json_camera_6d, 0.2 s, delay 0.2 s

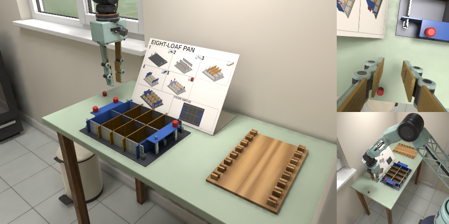R -229 -143 1162, 1 89 46, -63 37 -69, 38. Base. Camera 542, -1 -88 -47
{"arm": {"position": [-0.229, -0.143, 1.162], "rotation": [0.779, 0.281, -0.561, -0.627, 0.367, -0.687], "gripper": 0.038}, "base": [0.000, 0.000, 0.000]}

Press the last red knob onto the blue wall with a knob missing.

{"arm": {"position": [-0.287, -0.156, 1.232], "rotation": [0.779, 0.294, -0.554, -0.627, 0.373, -0.684], "gripper": 0.038}, "base": [0.000, 0.000, 0.000]}
